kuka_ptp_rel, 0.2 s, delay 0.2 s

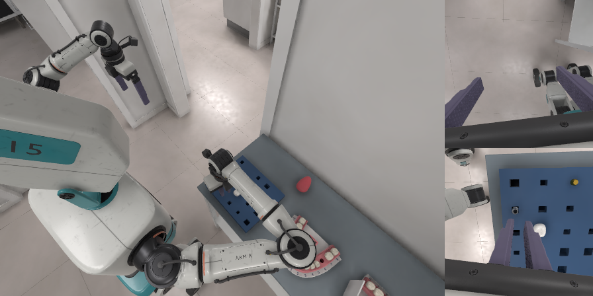R joints 91 49 -88 128 -87 92 10, 346 -172 945, 0 0 -100, 93 -36 0, 18. L joints 124 61 -93 101 112 -113 43, 400 330 1145, 0 0 -100, 0 -100 0, 128. Torso joints 363. Base. Camera 131 -388 1786, 37 35 -86, 62 -78 -5

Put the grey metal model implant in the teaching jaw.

R: PTP_REL {A1 -0.08, A2 -0.12, A3 0.01, A4 0.02, A5 -0.09, A6 -0.08, A7 -0.78}
